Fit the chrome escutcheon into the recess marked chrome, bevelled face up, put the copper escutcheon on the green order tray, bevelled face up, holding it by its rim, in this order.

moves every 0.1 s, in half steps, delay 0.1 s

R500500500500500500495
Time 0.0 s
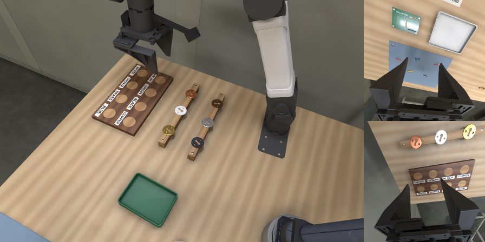C555 R494611373503600498466499406075 L443612234501600500466501406075

R509502489
R524504473501500503489
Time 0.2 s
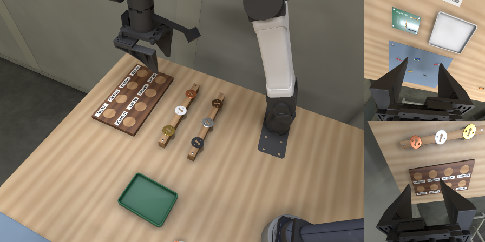C555 R494611372503600498466499406070 L443612235501600500466501406075

R547508452502502504500
R565510434502502504490
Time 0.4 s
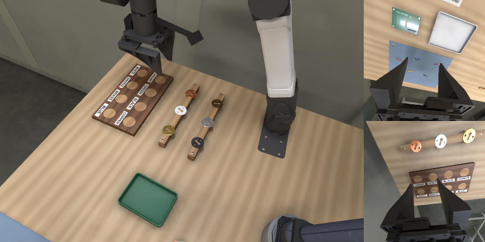C555 R497612370503600498465499406059 L443612235501600500466501406075

R576516425504502505500
R581522423504504505495
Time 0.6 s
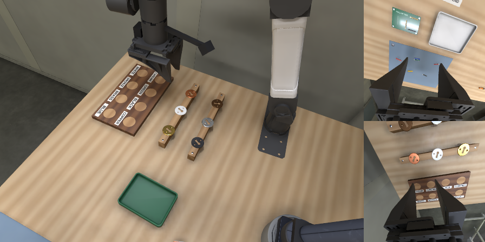C555 R503614363502600498465499406049 L443612235501600500466501406075

R581528421
R581534421503504502500
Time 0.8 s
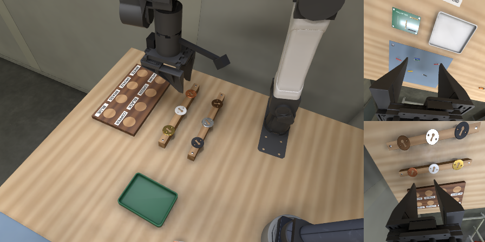C555 R509615358501600499464500407044 L443612235501600500466501406075

R573536428
R563538441502502504500
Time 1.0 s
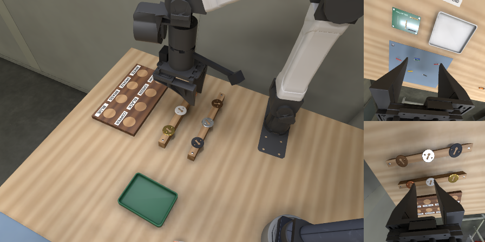C555 R518619348501600500463500407044 L443612235501600500466501406075

R544534459502502504500
R528528478
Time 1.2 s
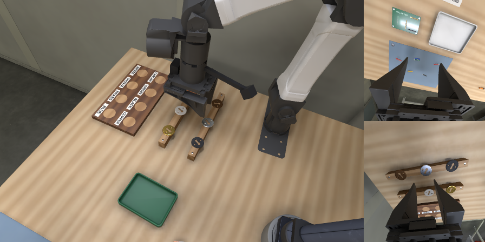C555 R523622344500600500463500407044 L443612235501600500466501406075

R515518488
hold
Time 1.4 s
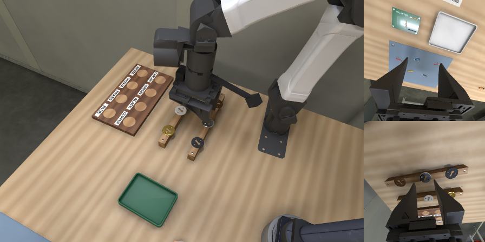C555 R526625341500600500463500407044 L443612235501600500466501406075

R503504499
hold
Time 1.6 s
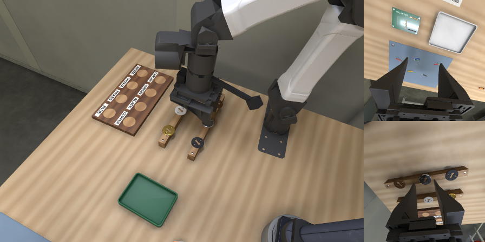C555 R526626341500600499462499408044 L443612235501600500466501406075

hold
R500504500
R498514499
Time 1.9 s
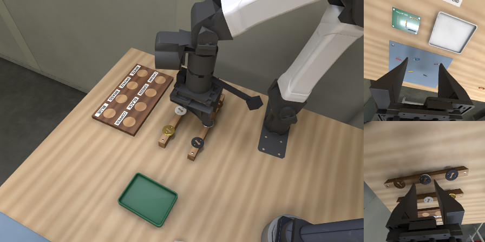C555 R526626341500600500462500407044 L443612235501600500466501406075

R498526499503502499500
R498530499
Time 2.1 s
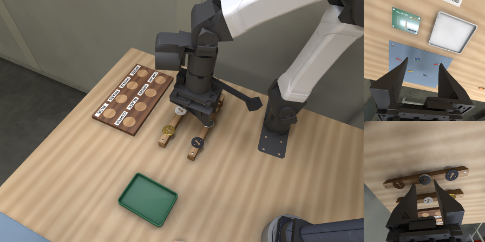C555 R526627341499600500463500407044 L443612235501600500466501406075

R500528500
R502522501
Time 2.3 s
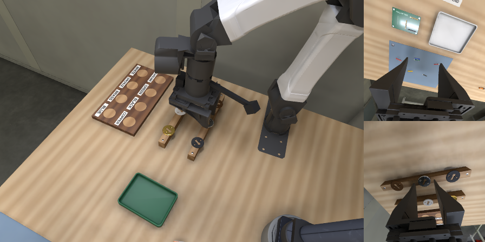C555 R526629341499600500462500407044 L443612235501600500466501406075

R502518501
R502514501
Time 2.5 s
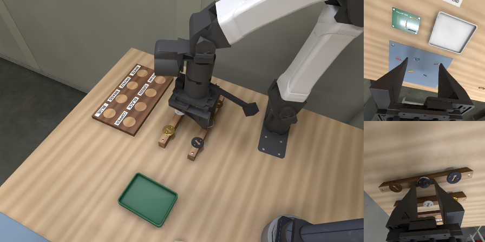C555 R525631341499600500462500408044 L443612235501600500466501406075

hold
R503510499501500498485
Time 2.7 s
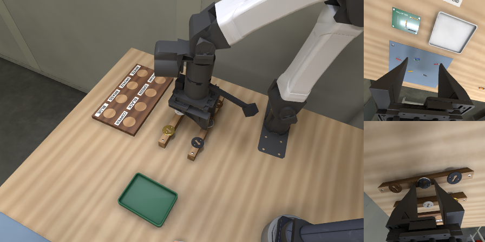C555 R525631341499600500462500408044 L443612235501600500466501406075

hold
hold
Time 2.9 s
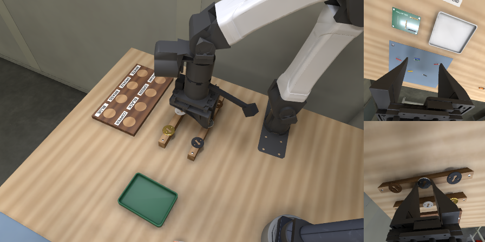C555 R525631341499600500462500407031 L443612235501600500466501406075

R503510502503500499497
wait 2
R496492510
R487476520
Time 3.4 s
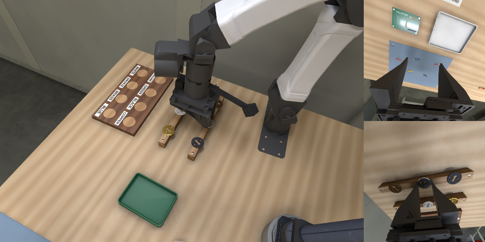C555 R525631341499600500462500408031 L443612235501600500466501406075

R467460541
R445458562
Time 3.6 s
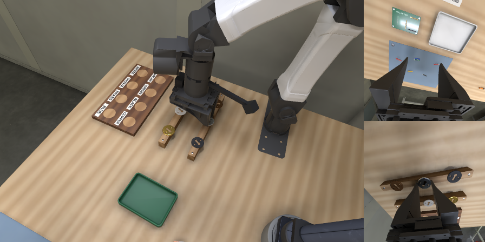C555 R525628342500600500462500407031 L443612235501600500466501406075

R430466581
R425478592
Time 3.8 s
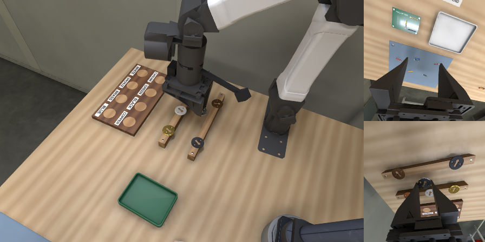C555 R519625348499600500462500408031 L443612235501600500466501406075

R425490597
R426500600
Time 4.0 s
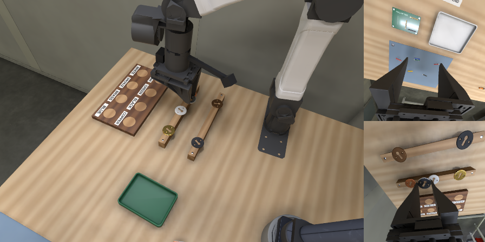C555 R513623354499600501462500408031 L443612235501600500466501406075

R427508601
R429514602
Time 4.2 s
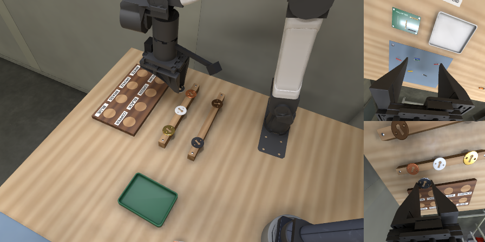C555 R504623365499600501462500407031 L443612235501600500466501406075

R436526590
R448536571
